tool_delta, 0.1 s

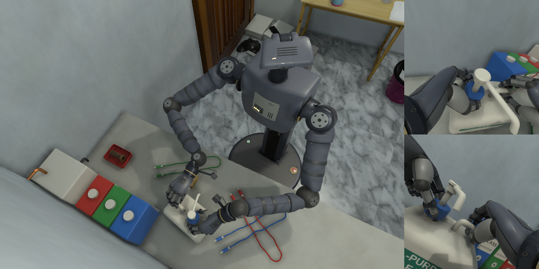R -245 1183 312, -38 73 -57, -40 -68 -61, 8, tips 15 34 124, 21 58 125, 3 56 125, -13 56 121, -28 56 109. L -169 1189 249, -67 64 39, 50 -1 87, 46, tips 15 -16 124, 24 -77 125, 7 -77 125, -9 -40 63, -21 -39 57. Base. Camera 2147, -10 87 48, 99 11 0

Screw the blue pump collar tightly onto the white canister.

R500501498500500500492t499531486i499485494m501492496r500497499l500500500 L500500500495500505485t506453482i497525493m499526491r500500498l500499498 B500500500
